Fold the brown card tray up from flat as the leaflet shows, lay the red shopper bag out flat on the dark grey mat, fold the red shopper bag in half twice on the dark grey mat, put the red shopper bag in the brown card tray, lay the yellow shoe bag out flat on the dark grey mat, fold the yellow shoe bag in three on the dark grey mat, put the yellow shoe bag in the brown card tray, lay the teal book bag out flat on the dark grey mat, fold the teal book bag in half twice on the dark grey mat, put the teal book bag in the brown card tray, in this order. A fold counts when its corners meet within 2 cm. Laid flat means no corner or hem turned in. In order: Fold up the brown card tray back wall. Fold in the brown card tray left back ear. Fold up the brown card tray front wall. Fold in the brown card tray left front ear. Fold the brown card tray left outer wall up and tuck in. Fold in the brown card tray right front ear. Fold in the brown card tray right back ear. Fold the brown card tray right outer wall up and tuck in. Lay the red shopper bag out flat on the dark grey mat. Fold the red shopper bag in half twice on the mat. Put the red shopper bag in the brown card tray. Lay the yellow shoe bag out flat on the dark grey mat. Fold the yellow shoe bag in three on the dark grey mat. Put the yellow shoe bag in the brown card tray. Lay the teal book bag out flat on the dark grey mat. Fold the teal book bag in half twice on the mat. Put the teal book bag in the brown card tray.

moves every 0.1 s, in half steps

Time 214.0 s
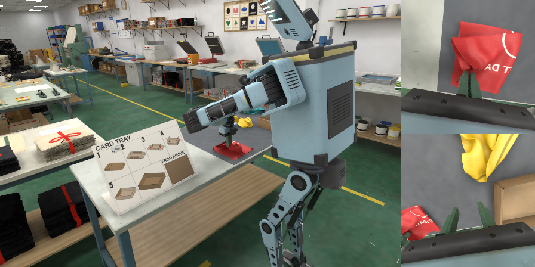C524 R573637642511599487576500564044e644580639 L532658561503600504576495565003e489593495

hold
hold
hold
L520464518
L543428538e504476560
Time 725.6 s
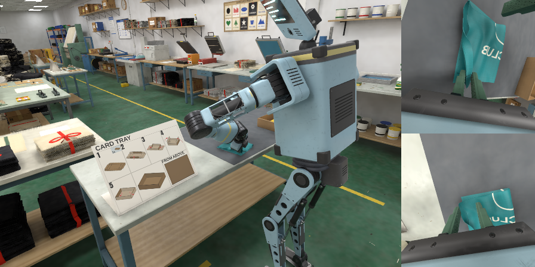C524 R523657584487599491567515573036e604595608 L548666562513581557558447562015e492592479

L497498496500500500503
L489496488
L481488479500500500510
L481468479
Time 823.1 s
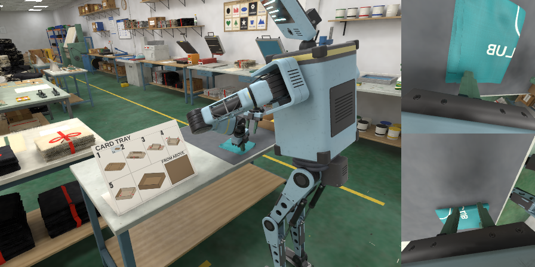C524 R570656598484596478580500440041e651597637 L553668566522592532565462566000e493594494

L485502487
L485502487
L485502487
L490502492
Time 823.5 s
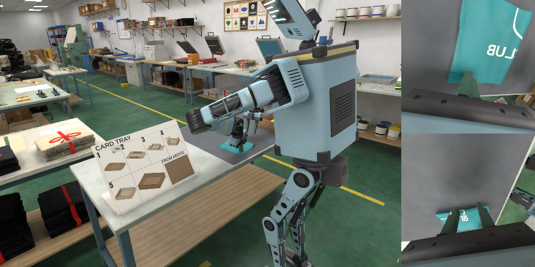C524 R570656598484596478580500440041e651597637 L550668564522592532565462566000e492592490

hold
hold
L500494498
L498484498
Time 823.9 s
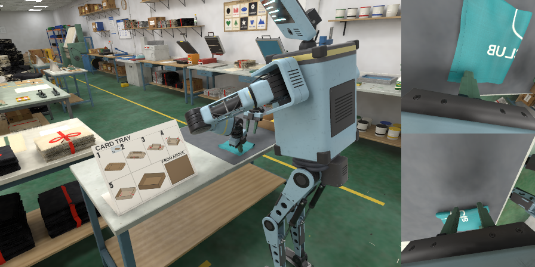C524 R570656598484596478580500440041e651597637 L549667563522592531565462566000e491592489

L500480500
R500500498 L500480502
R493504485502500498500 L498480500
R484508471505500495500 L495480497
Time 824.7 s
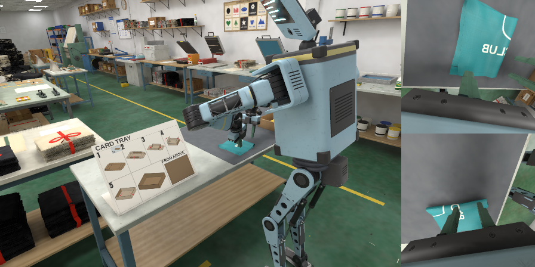C524 R565659588489598485580500440041e640599634 L548658562522592532565462566000e490587487

R490504480 L497490496
R496500493
hold
hold
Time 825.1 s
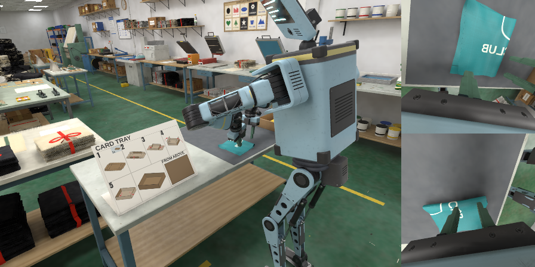C524 R564659586490598486580500440041e637599632 L548658561522592531565462566000e489586486

R494516493500504500500
R491530488500506500500
R496532491502504498500
R502526502505502497500
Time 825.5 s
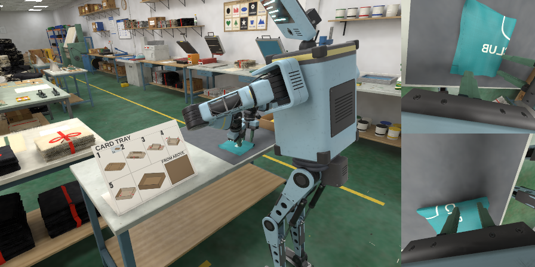C524 R563665585491599487578499438041e635602630 L548658561522592531565462566000e489586486

R505522505505502497500
R507518505505500497500
R508514507505500495500
R508516507505500495500
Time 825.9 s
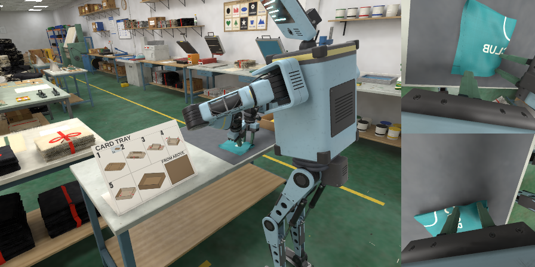C524 R564668586493599491578500437041e635603629 L548658561522592531565462566000e489586486

R505516503505500497500
R502512502505500497500
R502506502504500497500
hold
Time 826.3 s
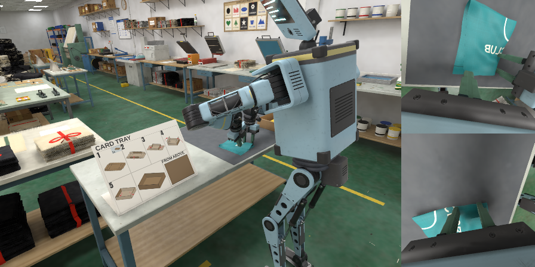C524 R565670586495600494578500437041e634603628 L548658561522592531565462566000e489586486

hold
R502484502496500501500
R503464504495500503500
R503454504493500506500
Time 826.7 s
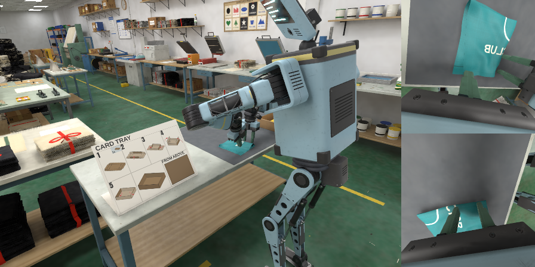C524 R565665587494599492578500437041e635602630 L548658561522592531565462566000e489586486

R502456502493500506500e514480518
R500474502e507484513
hold
hold
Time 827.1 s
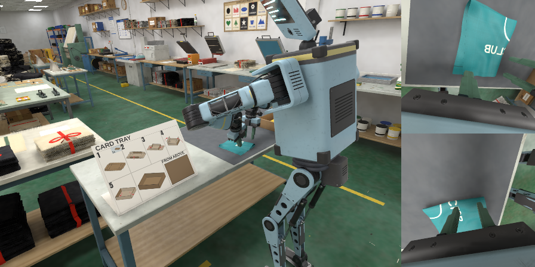C524 R565661587492599489578500437041e637599632 L548658561522592531565462566000e489586486

hold
R496486521498484500500 L498508500486500509516e499496537
R492474542496468503500 L496518499473498518533e504498569
R491470555496464503500 L494522501468498521500
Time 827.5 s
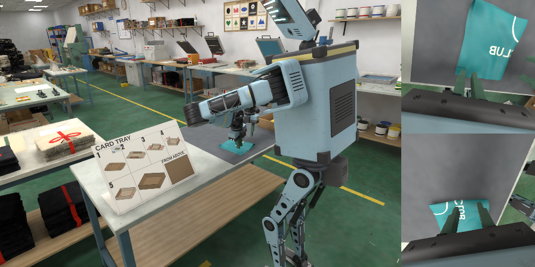C524 R564657593492599487587500450041e638596634 L547660561514597519567476570021e490586493

R490472551496462501503 L494522501469498519525
R485474544496452501500 L496518499477498515500
R480480539496442501505 L497516496486500509500
R476486534494436499500 L500516498493500506500
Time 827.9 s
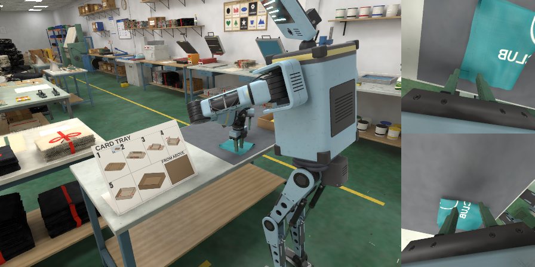C524 R561652603498598481599499487046e636590636 L546665561504600504568494573038e492587505

R474486532496432499503 L500516500
R474486530496428499500 L500514500500500500500
R476488530496430499500 L500512500
R479490525496440499500 L500510500
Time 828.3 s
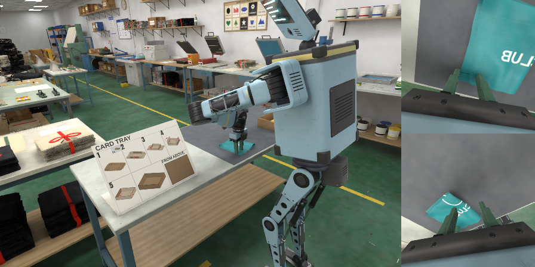C524 R555649609509597479593499538049e627586634 L546667561504600504568495573038e493589506

R482492520498452500505 L500508500
R484494520498458500500 L500508500
R488494519498462500500 L500506500
R492496510498478500500
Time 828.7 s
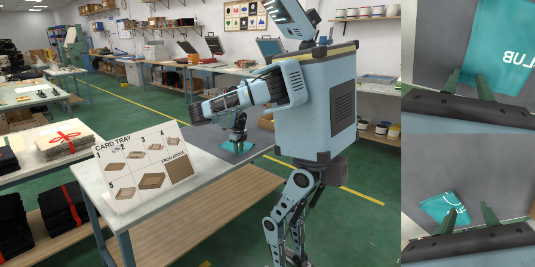C524 R552648613515597481577500564054e621583631 L546669561504600504568495573038e494590506

R497498505500492500500
hold
R500500500
L500502500
hold
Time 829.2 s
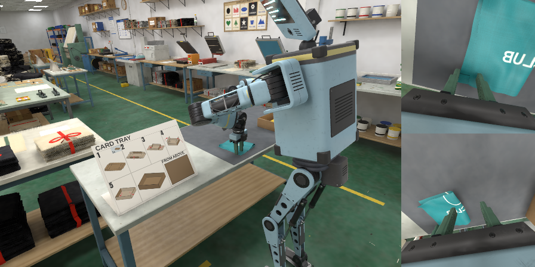C524 R552647613516597481576500565054e620583630 L546669561504600504568495573038e494590506

L500502500
L500502500
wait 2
L500500498500500500494
L497502496502500498490
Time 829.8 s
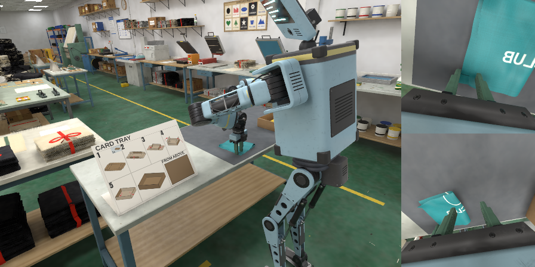C524 R552648614516597481576500565054e620583630 L546669561504600504568494573029e494590506

L495502495
L495500495502500498494
L495500495
L495502495502500500494
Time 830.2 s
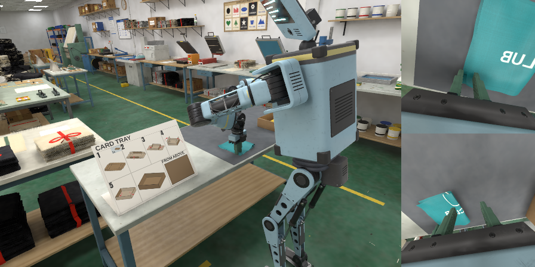C524 R552648613516597481576500565054e620583630 L545669560506600506568492573017e493590503

L497502495504500497500
L497500496
L497500496502500498500
hold
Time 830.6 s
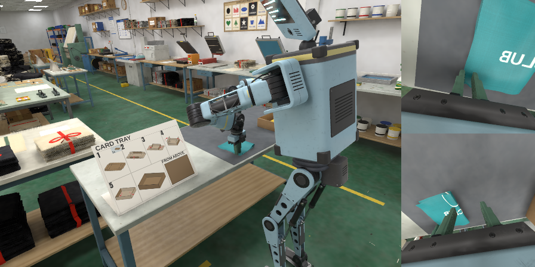C524 R552648613516597481576500565054e620583630 L545669559507599508568489573017e492589501

L500502500
hold
hold
L500490500
L500476500
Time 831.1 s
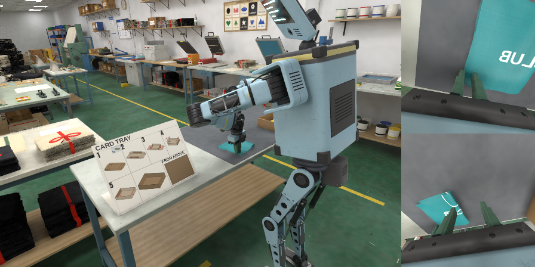C524 R552648613516597481576500565054e620583630 L545669559507599508568489573017e492589501

L500462502
L498456502
L500470500
hold
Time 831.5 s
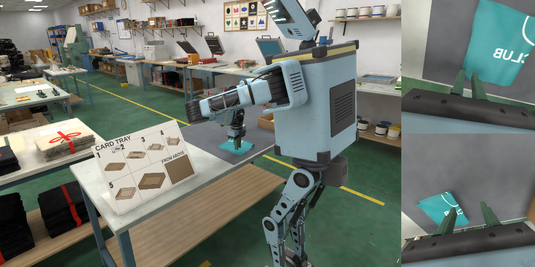C524 R552647614516597481576500565054e620583630 L545661559507599508568489573017e491585500

hold
hold
L506504501497500505495
L514508499493500508491
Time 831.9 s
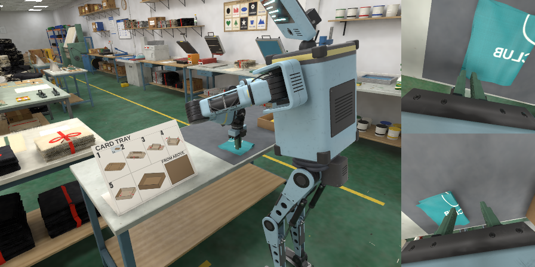C524 R552647613516597481576500565054e620583630 L546661559505600506568492573006e491586502

L516512499491500508500
L516512499493500508495
L514512499493500506500
L510514500495500503500
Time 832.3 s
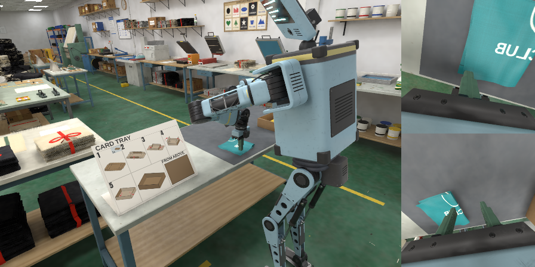C524 R552648613516597481576500565054e620583630 L549664559501600500568499573000e494588508

L506516501496500503500
L504518501
L500518500
L500518500
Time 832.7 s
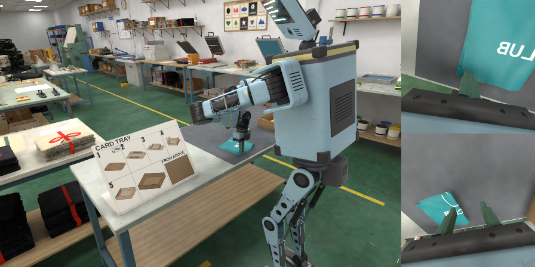C524 R552648614516597481576500565054e620583630 L550667559500600499568501573000e495590510

L500516500
L500512500
L500506500
hold
hold
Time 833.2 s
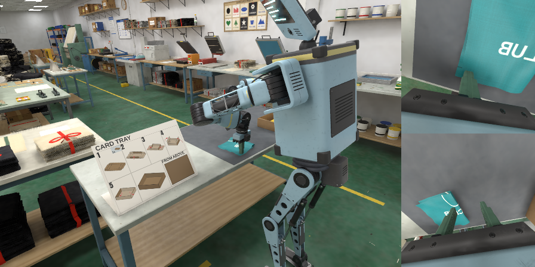C524 R552648613516597481576500565054e620583630 L550669559500600500568501573000e496591510

hold
L500488500
L500472500
L498462502
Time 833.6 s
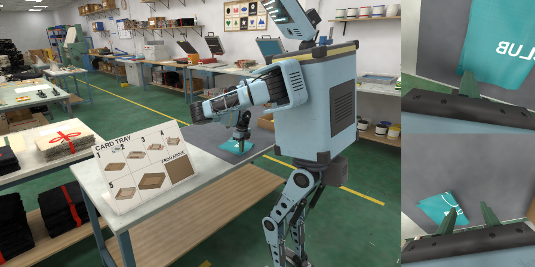C524 R552648614516597481576500565054e620583630 L550665559500600500568501573000e495590510

L500462500
L500474500
hold
hold
hold
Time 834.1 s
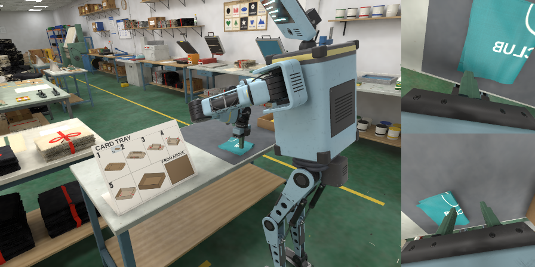C524 R552648613516597481576500565054e620583630 L550661559500600500568501573000e494587510

L519500525e513500532
L539500549e527504560
L545500560
L543502559
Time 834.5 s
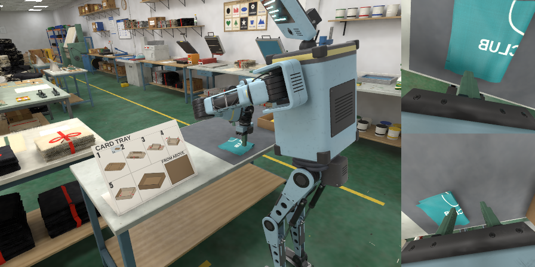C524 R552647614516597481576500565054e620583630 L556661568500600499568501573000e499588520

L536506548
L530512535
L521520524
L516522517
